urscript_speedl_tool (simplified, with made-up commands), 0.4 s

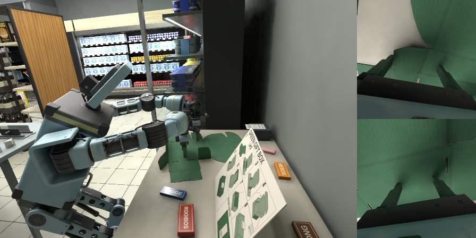R -9 589 1010, 1 100 0, 9 0 -100, 79. L 77 584 1203, 0 100 -3, 10 -3 -99, 110. Base. Camera 604, -3 35 94, 100 7 0

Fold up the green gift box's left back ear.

right: speedl(in_tool([0.000, 0.000, 0.000, 0.00, 0.00, 0.00]), a=5)
right: rq_move(71)
left: speedl(in_tool([-0.002, 0.072, -0.097, -0.12, 0.00, -0.01]), a=5)
left: rq_move(0)
set_base([0.000, 0.000, 0.000])
